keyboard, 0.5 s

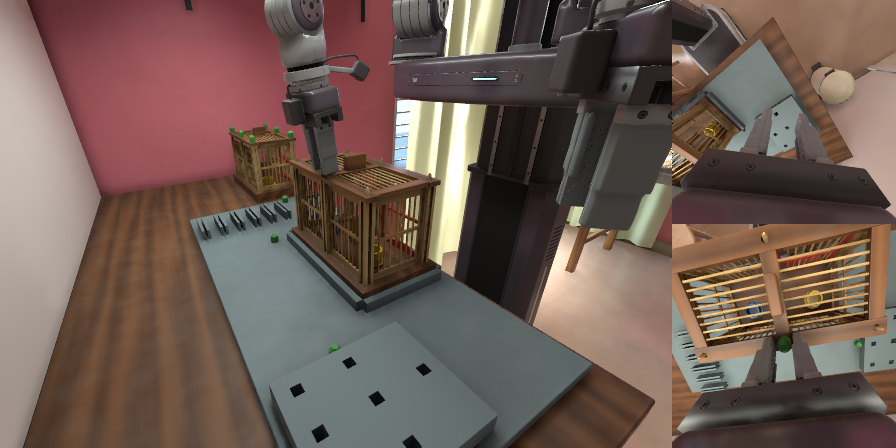R -24 134 531, 14 99 9, 51 0 -86, 26. L 198 92 224, 0 100 0, -25 0 -97, 34. Base. Camera 1137, -1 43 90, 100 3 0

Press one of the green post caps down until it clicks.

R> d1 r9 k2 j3
